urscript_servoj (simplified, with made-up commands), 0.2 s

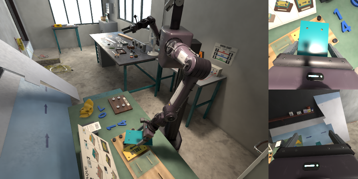R joints -12 59 60 144 -73 -9 -73, 451 -310 588, 93 23 -29, 23 -97 -2, 110. L joints 25 99 -99 102 19 -1 -95, 298 521 106, 57 -3 -82, -5 -100 0, 105. Torso joints 888. Base. Camera 334 1091 878, 0 -82 -57, -100 -2 2
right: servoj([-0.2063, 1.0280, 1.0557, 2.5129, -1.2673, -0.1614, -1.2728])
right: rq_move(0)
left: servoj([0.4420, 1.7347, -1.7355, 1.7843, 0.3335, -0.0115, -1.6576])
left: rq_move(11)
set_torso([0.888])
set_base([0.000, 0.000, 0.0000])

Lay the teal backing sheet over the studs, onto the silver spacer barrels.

right: servoj([-0.2063, 1.0269, 1.0566, 2.5130, -1.2679, -0.1605, -1.2733])
left: servoj([0.4505, 1.7068, -1.6680, 1.8525, 0.2488, -0.0302, -1.7789])
left: rq_move(35)
set_base([0.000, 0.000, -0.0002])
